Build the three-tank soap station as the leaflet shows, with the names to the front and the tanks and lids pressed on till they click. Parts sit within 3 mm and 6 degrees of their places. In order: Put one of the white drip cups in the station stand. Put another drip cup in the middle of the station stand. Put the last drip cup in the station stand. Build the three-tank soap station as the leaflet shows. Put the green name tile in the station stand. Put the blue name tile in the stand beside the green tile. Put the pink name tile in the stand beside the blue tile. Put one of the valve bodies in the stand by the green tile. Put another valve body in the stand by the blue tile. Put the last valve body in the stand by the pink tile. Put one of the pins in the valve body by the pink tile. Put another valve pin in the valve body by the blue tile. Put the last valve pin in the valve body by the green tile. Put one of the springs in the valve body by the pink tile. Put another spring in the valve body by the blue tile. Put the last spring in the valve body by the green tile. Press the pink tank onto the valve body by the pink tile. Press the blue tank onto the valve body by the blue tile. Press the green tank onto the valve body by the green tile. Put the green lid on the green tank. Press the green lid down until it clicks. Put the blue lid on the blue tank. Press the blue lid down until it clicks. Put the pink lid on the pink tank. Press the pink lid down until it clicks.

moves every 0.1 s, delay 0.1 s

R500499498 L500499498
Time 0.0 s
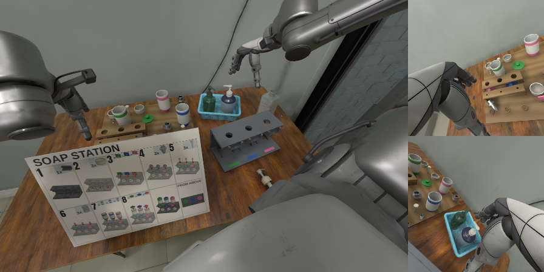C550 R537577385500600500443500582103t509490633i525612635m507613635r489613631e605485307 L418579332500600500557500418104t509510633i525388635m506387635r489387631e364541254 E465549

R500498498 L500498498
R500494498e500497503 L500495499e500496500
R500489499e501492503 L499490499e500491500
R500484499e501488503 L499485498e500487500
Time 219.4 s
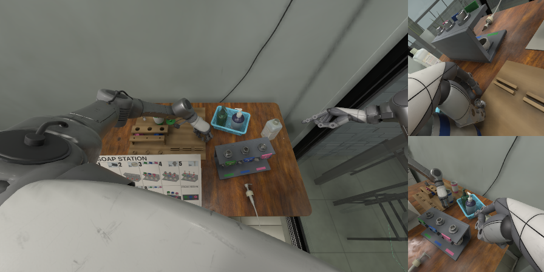C558 R614636338452582469458510590000t527585603i530614634m505543570r489540563e633598246 L499703373502600504408500540029t515472634i526427635m506426635r489456571e426600338 E522558

hold
Lt500497500i499504500m500503500
Lt501494500i499507500m500506500
Lt501491500i500510500m500509500
Lt501494500i500505500
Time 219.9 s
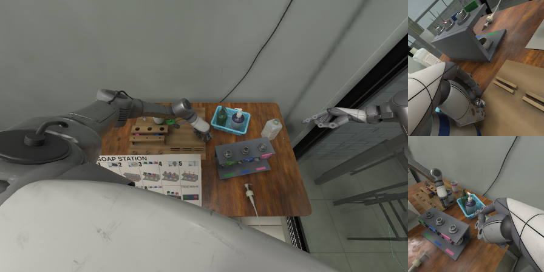C558 R614636338452582469458510590000t527585603i530614634m505543570r489540563e633598246 L498703373502600505408500540023t515469634i525430636m506429635r489456571e426600338 E522558

Li500505500m500505500
Lt500497500m500504500
Lt500498499i500503499m500501499
Lt501492497i499504498m500503498r500500498
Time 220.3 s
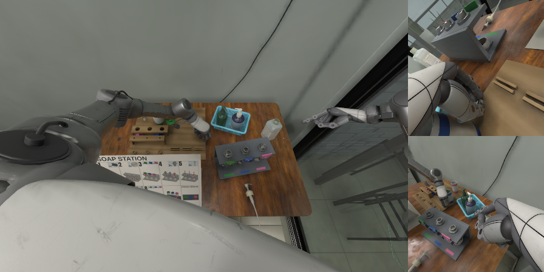C558 R614636338452582469458510590000t527585603i530614634m505543570r489540563e633598246 L498703373502600505408500540011t516464634i526437636m506436635r489456571e426600338 E522558

Lt501488496i499506498m500505498r500500497
Lt501488496m500505498r500500497
L500493499t500494498i499503499m500503499r500500497
L500482499t500494499i499503499r500500497
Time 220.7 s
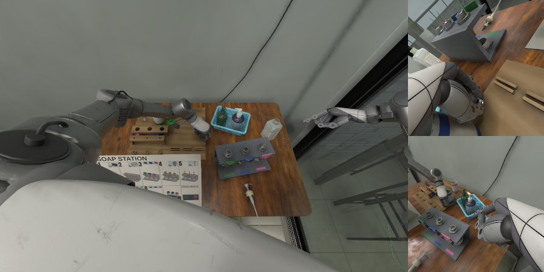C558 R614636338452582469458510590000t527585603i530614634m505543570r489540563e633598246 L498703373502600505408500540008t517461633i526438635m507437635r489456568e426600338 E522558

L503470498t500494499r500500497
L510461495500501499500t500493498m500504498r500500497
L520458491t500492497i499504498r500499497
L531462487500501500500t500491497i499505498r500499497
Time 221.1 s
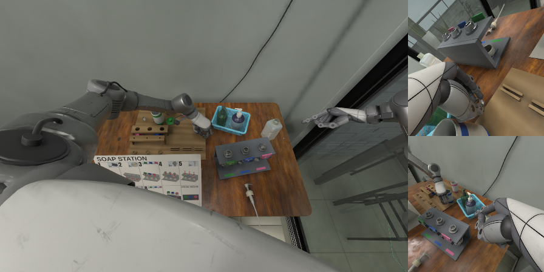C558 R614636338452582469458510590000t527585603i530614634m505543570r489540563e633598246 L500692372502600505408500540008t517462634i525438635m507437635r489456565e421592342 E522558

L539469483t500490497m500505498r500499497
L544476481499502500500t500490497r500499498
L546481481t500490497
L547483481t500490497r500499499
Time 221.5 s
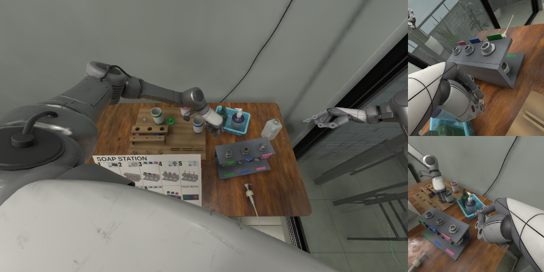C558 R614636338452582469458510590000t527585603i530614634m505543570r489540563e633598246 L516679366502600505409500541008t517461633i525438635m507437635r489455561e427583348 E522558

L546483481500501500500t500490497
L546483480t500490497
L547483480500501499500t500490497
L546483480500501499500t500490497
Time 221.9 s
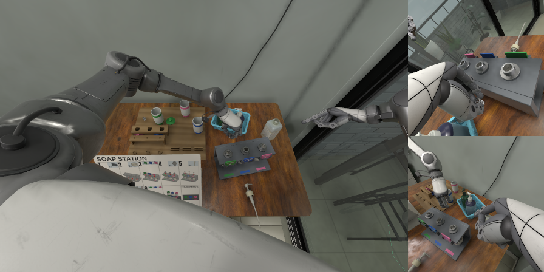C558 R614636338452582469458510590000t527585603i530614634m505543570r489540563e633598246 L536672358502600505410500543008t517461633i525438635m507437635r489454560e442578352 E522558

L546483481500501500500t500490497
L545484480500501500500t500490497
L544486481t500490497
L542490482500501499500t500490497
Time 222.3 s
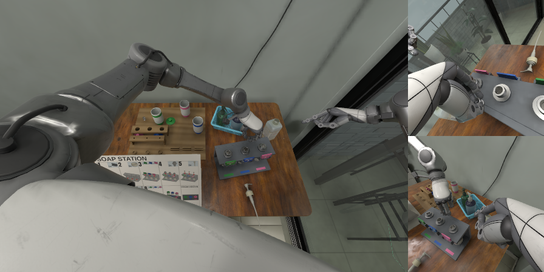C558 R613636338452582469458510590000t527585603i530614634m505543570r489540563e633598246 L556665350502600504410500544008t517461633i525438635m507437635r489454560e459574354 E522558

L536496484t500490497
L525505489501501499500t500490497
L512508494501501500500t499490497
L503505497t499490497
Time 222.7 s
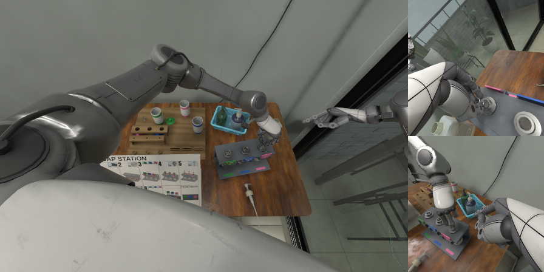C558 R613636338452582469458510590000t527585603i530614634m505543570r489540563e633598246 L571664344502600504411500545008t517461633i525438635m507437635r489454560e473574351 E522558

Lt499490497
L498499499500500499500t499490497
Lt499490497
Lt499490497
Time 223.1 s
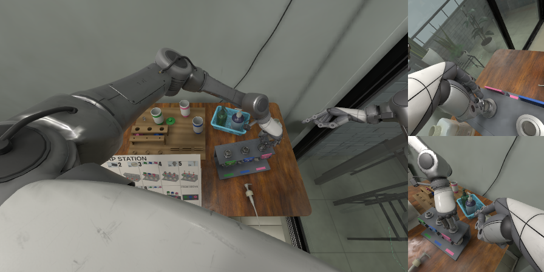C558 R613636338452582469458510590000t527585603i530614634m505543570r489540563e633598246 L572666343502600505411500546008t517461634i525438635m507437635r489454560e474575350 E522558

Lt499490497
L497500500499500500500t499490497
L496503500t499490497
L496506499499500500500t499490497
L498507498t499490497
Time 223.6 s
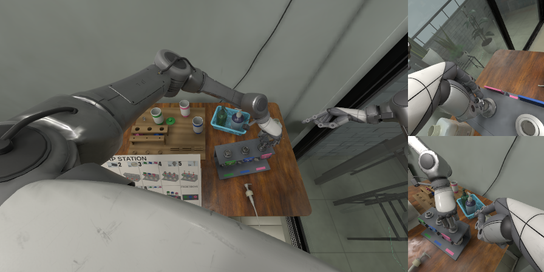C558 R613636338452582469458510590000t527585603i530614634m505543570r489540563e633598246 L572667344502600504411501546008t517461634i525438635m507437635r489454560e474577350 E522558

L499506499t499490497
L499504500t499490497
Lt499490497
Lt499490497
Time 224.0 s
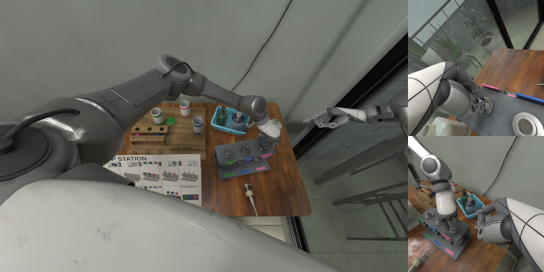C558 R613636338452582469458510590000t527585603i530614634m505543570r489540563e633598246 L572670344502600503411501546008t517461634i525438635m507437635r489454560e474579348 E522558

Lt499490497
Lt499490497
Lt499490497
Lt499493497i500503499m500504498
Lt500497499i500501499m500501499
Lt500501500i500499500m500499500
hold
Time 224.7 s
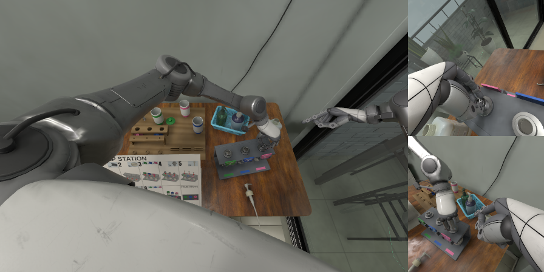C558 R613636338452582469458510590000t527585603i530614634m505543570r489540563e633598246 L572670344502600503411501546008t517462633i526438635m507436635r489454560e474579348 E522558

Lt500501500i500499500m500499500
Lt500501500i500499500m500499500
Lt500503500i500497500m500497500
Lt499507500i500492500m500493500r500501503
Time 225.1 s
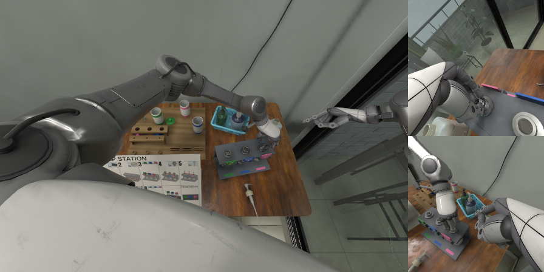C558 R613636338452582469458510590000t527585603i530614634m505543570r489540563e633598246 L572670344502600503411501546012t516463634i526436635m507435635r489454560e474579348 E522558

Lt499507500i500492500m500493500r500502506
Lt499506500r500502508
Lr500502507
Lr500501505
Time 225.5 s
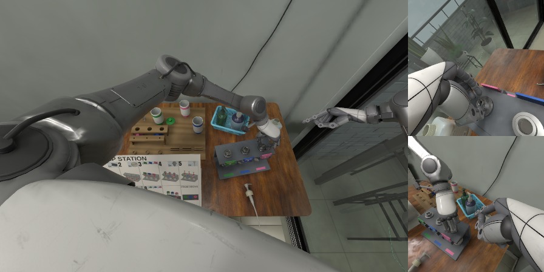C558 R613636338452582469458510590000t527585603i530614634m505543570r489540563e633598246 L572670344502600503411501546026t515470634i526428635m507428635r489456566e474579348 E522558

hold
L499498499
L498495499
L497485500500498500500
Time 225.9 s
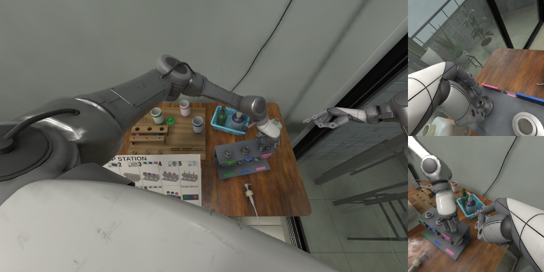C558 R613636338452582469458510590000t527585603i530614634m505543570r489540563e633598246 L572670344502600503411501546028t515472634i526427635m507427635r489457571e474579348 E522558

L494475503500496500500r500500501
L482472512499493500500
L468476520498491500500e468482513
L458485527498491500500e459491510
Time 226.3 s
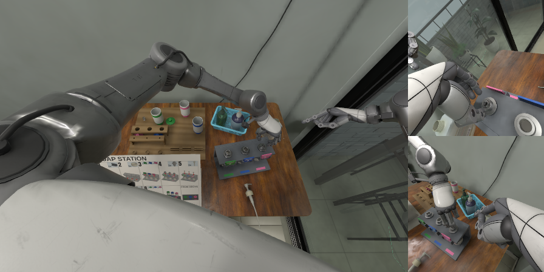C558 R613636338452582469458510590000t527585603i530614634m505543570r489540563e632598246 L568662346502600503409501540028t515472634i526427635m507427635r489457571e470571353 E522558

L456493529499492500500e460497506
L456499529499492500500e460503502
L456501529498492501500
L455501530498491501500
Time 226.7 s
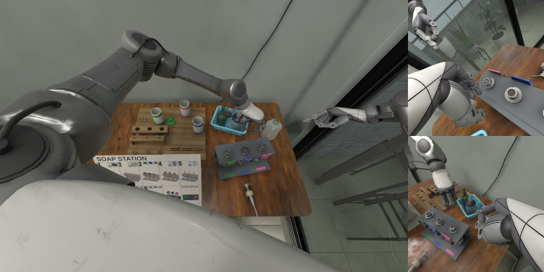C558 R613635338452582469458510590000t527585603i530614634m505543570r489540563e633598246 L551658358502600502404502528028t515472634i526427635m507427635r489457572e452567356 E522558

L455500530499491500500
L455501530499492500500
L455501529499492500500
L455501529499491501500
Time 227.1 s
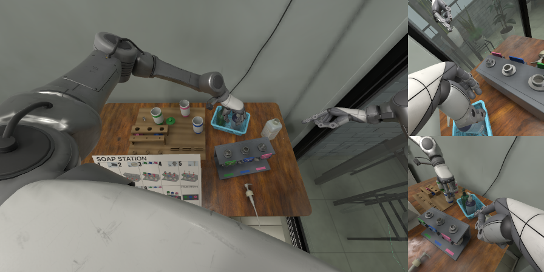C558 R614635338452582469458510590000t527585603i530614634m505543570r489540563e633598246 L533658371502600500401502516028t515472634i526427635m507427635r489457572e435568355 E522558

L456501530499491501500
L457501530499492500500
L456502529499492500500
L457503529500491500500
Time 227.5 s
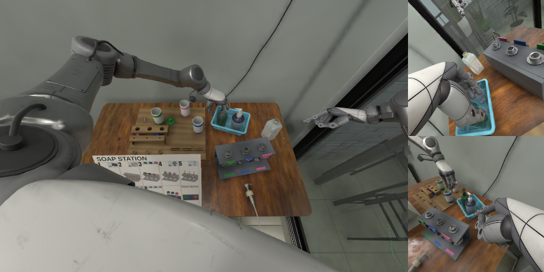C558 R614635338452582469458510590000t527585603i530614634m505543570r489540563e633598246 L514659384502600498400502504028t515472634i526427635m507427635r489457572e422569352 E522558

L458506528500491500500
L462514525499491501500
L467522521499490501500
L477530515499490500500
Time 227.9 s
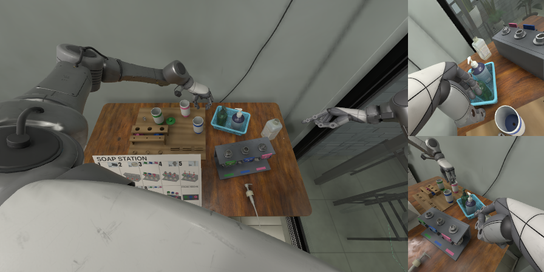C558 R614635338452582469458510590000t527585603i530614634m505543570r489540563e634598246 L497662396502600497400501491028t515472634i526427635m507427635r489457572e414572348 E522558

L485535510500491500500
L492538504500492501500
L497537501500493501500
L500532499500495500500
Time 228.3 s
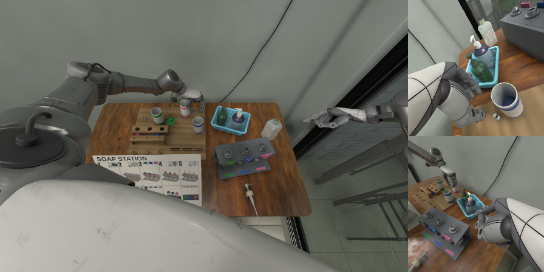C558 R614635338452582469458510590000t527585603i530614634m505543570r489540563e633598246 L489677401502600495403501477028t515472634i526427635m507427635r489457572e416582345 E522558

L501525498501496500500
L501513498
L500504498
hold
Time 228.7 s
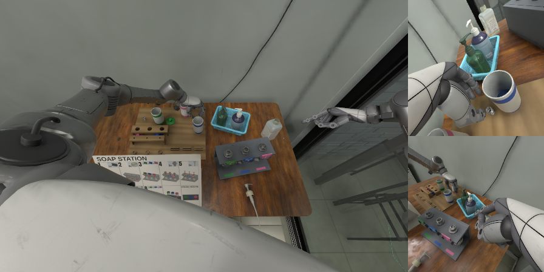C558 R614635338452582469458510590000t527585603i530614634m505543570r489540563e633598246 L489688401502600495404500472028t515472634i526427635m507427635r489457572e420591342 E522558

hold
hold
hold
L501498499
hold
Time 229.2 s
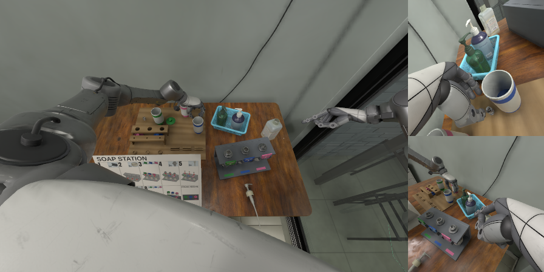C558 R614635338452582469458510590000t527585603i530614634m505543570r489540563e633598246 L489688401502600495404501472028t515472634i526427635m507427635r489457572e420591342 E522558

hold
hold
L500511499
L500523500500499500500
L500529500
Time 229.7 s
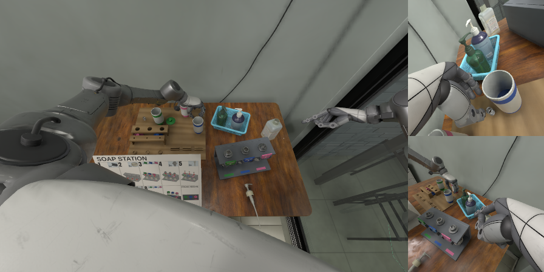C558 R614635338452582469458510590000t527585603i530614634m505543570r489540563e633598246 L490689402502600495404501472028t515472634i526427635m507427635r489457572e421592342 E522558

L500527500
L500520498
L500513498
L499506498
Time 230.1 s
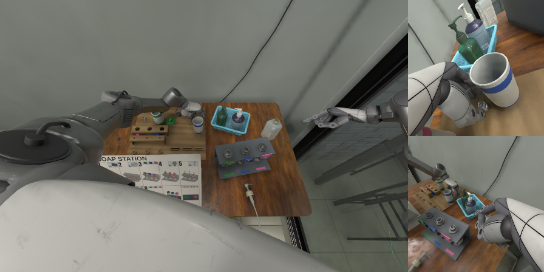C558 R614636338452582469458510590000t527585603i530614634m505543570r489540563e633598246 L490701402502600495404501471028t515472634i526427635m507427635r489457572e430602338 E522558

hold
hold
hold
Lt500498500i500502500m500503500
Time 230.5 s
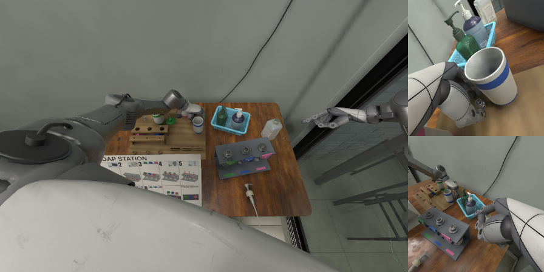C558 R614635338452582469458510590000t527585603i530614634m505543570r489540563e633598246 L490703402502600495404500471028t515472634i526427635m507427635r489457572e432604337 E522558

L500499499t501495501i500505501m500506501
Lt501491501i500508501m500509501
Lt500497500i500502500m500501500
Lt501494499i499504499m500504499r500500499
Lt500498500i500503500r500499500
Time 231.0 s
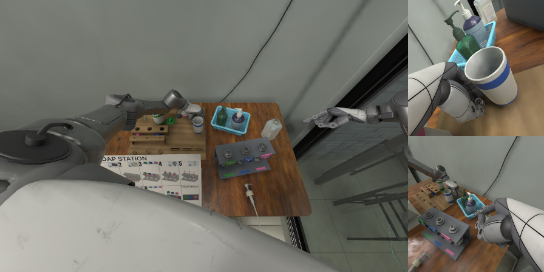C558 R614635338452582469458510590000t527585603i530614634m505543570r489540563e633598246 L490703402502600495404500471015t516465635i526434636m507434636r489457572e432604337 E522558

Lt501496500i500505500m500505500
Lt500501500i501500500m499500500
Lt500496498i499501499m500501499r500500499
Lt501491497i499503498m500502498r500500497
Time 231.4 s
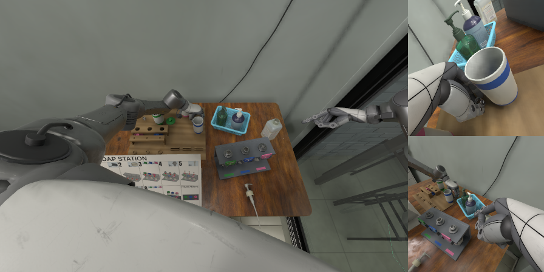C558 R614635338452582469458510590000t527585603i530614634m505543570r489540563e633598246 L490703402502600495404500471011t516463635i526436636m507437635r489456572e432604337 E522558

L500492498t501492498
L500482499t500493498i499505499m500503499r500500497
L498469499t500493498r500500497
L498457498499500500500t500492497i499506498m500504499r500500497
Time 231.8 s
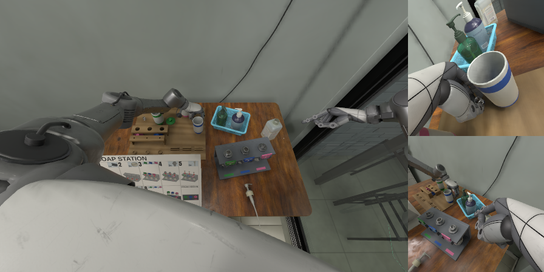C558 R614636338452582469458510590000t527585603i530614634m505543570r489540563e633598246 L490699402502600495404500471009t517461633i526435635m507437634r489456569e429601338 E522558

L499449498t500490497i499507498r500500497
L500446499t500490497r500500497
L504449495499502500500t500490497m499504499r500499497
L511453488499504500500t500490497r500499497
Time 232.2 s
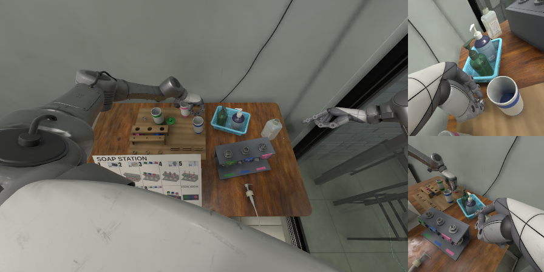C558 R614635338452582469458510590000t527585603i530614634m505543570r489540563e634598246 L490680402502600495404500471008t517461633i526436635m507438634r489456565e417584344 E522558

L520465478499508500500t500489497i499508497r500499497
L530481469499512500500t500489497r500499498
L536492463499514500500t500489497
L538496461499514500500t500489497r500499499
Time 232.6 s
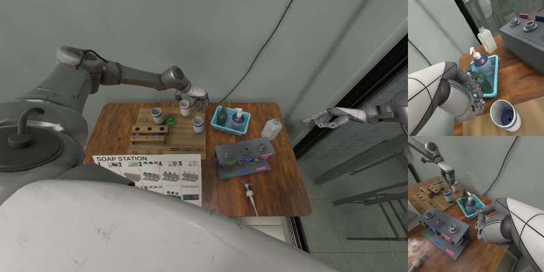C558 R614635338452582469458510590000t527585603i530614634m505543570r489540563e634598246 L498666394501600495402500481006t517461634i526436635m506439634r489455561e414572348 E522558

L538496461499514499500t500489497
L538497461500514499500t500489496
L537497461500514500500t500489496
L537497461500514500500t500489496
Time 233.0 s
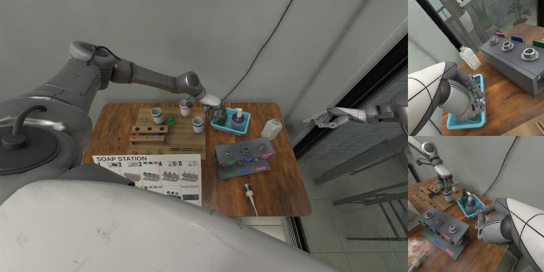C558 R614635338452582469458510590000t527585603i530614634m505543570r489540563e633598246 L514665378500600495400500501006t517460634i526436635m506439634r489454560e422571351 E522558

L537497461499515500500t500490496
L537496462499514500500t499490497
L537496462500514500500t499490497
L537497462500514500500t499490497
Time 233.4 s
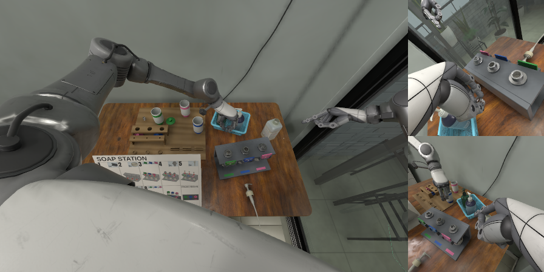C558 R614636338452582469458510590000t527585603i530614634m505543570r489540563e633598246 L530664362499600495403500522006t517460633i526436635m506439634r489454560e435570354 E522558

L537497462500513500500t499489497
L535498462500513500500t499489497
L530501468500511499500t499489497
L520506478499508499500t499489496
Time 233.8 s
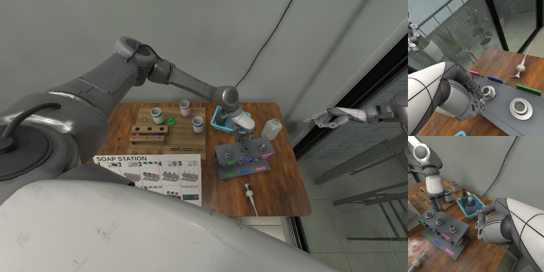C558 R613636338452582469458510590000t527585603i530614634m505543570r489540563e633598246 L545663346497600495409500541006t517460634i526436635m506440634r489454560e451571355 E522558

L510507488500505500500t499489496
L502503495500502500500t499490496
Lt499490496
Lt499490496
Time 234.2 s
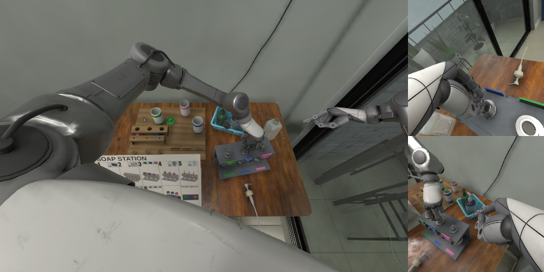C558 R613636338452582469458510590000t527585603i530614634m505543570r489540563e633598246 L551666339497600495413500549006t517460634i526436635m506440634r489454560e457574354 E522558

Lt499489497
Lt499490497
Lt499490497
L498500500t499489497
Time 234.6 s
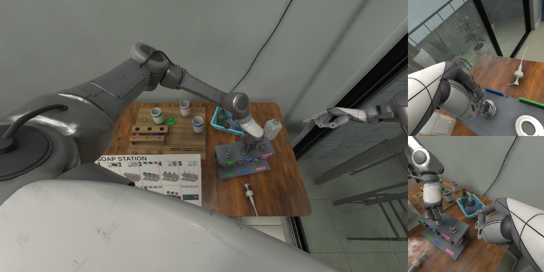C558 R613636338452582469458510590000t527585603i530614634m505543570r489540563e633598246 L551666339497600495413500549006t517460634i526436635m506440634r489454560e457574354 E522558

Lt499489497
Lt499489497
Lt499489496
Lt498489496
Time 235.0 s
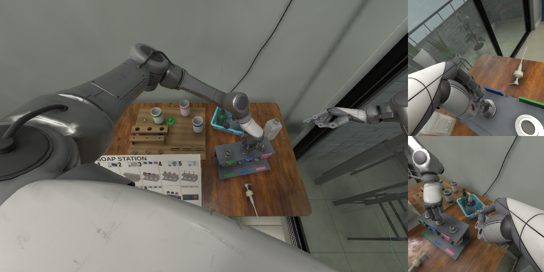C558 R613636338452582469458510590000t527585603i530614634m505543570r489540563e633598246 L551666340497600495413500549006t517460634i526436635m506440634r489454560e457574354 E522558

Lt498490496
L497500500500500499500t498490496
L496501501t498490496
L495504501t498490497m501503499
